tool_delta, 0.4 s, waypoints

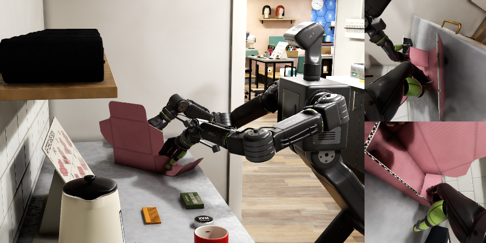R -144 527 2054, -29 88 37, -76 2 -65, 67, tips 15 -6 125, 19 107 124, 6 44 71, -10 40 66, -21 39 59. L -56 546 1832, -59 80 -7, 14 1 -99, 0, tips 15 -41 125, 21 -52 125, 5 -54 125, -13 -53 121, -27 -50 109. Base. Camera 576, 0 20 98, 100 0 0

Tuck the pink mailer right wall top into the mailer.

R505499519503497502502t500500500i492503498m500500505r500500500l500500501 L504503507499501499500t510465482i498518491m500505498r502505498l502505497 B500500500
